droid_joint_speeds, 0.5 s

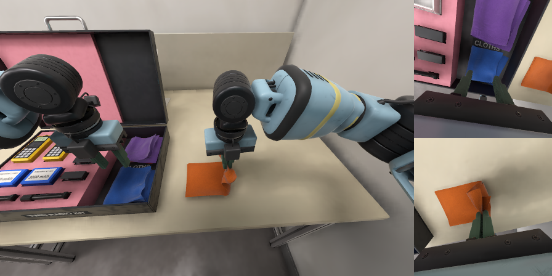R joints 123 22 -82 108 93 -101 83, 443 -58 91, 0 -6 -100, 7 -100 6, 3. L joints 123 56 -77 123 98 -101 73, 427 241 120, 1 0 -100, 7 -100 0, 46. Torso joints 337. Base. Head 0 45. Camera 218 0 420, 71 0 -71, 0 -100 0

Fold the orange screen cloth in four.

[0.09, -0.30, -0.18, -0.21, 0.02, 0.05, 0.09, 0.97, 0.01, 0.00, 0.01, 0.00, 0.01, -0.01, 0.00, 0.58, -0.004, 0.000, 0.000, 0.000, 0.00, 0.00]
